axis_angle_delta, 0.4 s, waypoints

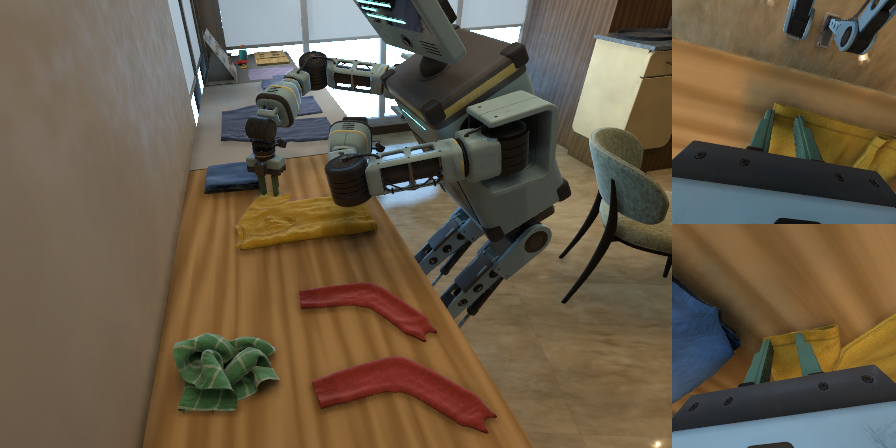R 563 -205 814, 0 0 -100, -85 52 0, 32. L 302 -116 816, 0 -1 -100, -1 100 -1, 27. Base. Camera 582 987 1445, -16 -82 -55, -98 21 -4

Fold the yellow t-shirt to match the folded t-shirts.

right position: 0.1 -0.1 -0.3; rotation: -0.09 0.07 -0.99 0.5; gripper: 2.5
left position: 0.0 0.0 -0.4; gripper: 2.0
base: 0.0 0.0 0.0
